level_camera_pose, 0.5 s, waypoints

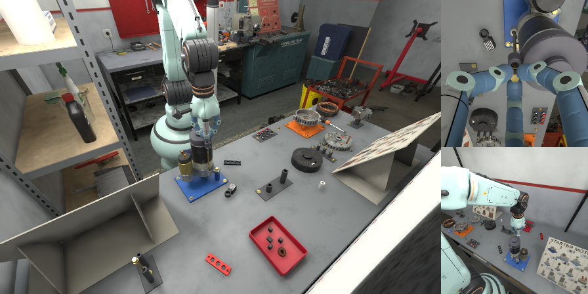R -49 392 522, 1 100 2, -9 -2 100, 6, tips 0 -10 146, 9 6 146, -10 6 146. Base. Camera 658, -1 65 76, 100 1 0
R488598380501600502491498600006t500500500i500500500m500500500 B500500500

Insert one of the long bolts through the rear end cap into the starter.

R487599380501600502491498600000t500511494i487492492m513493493
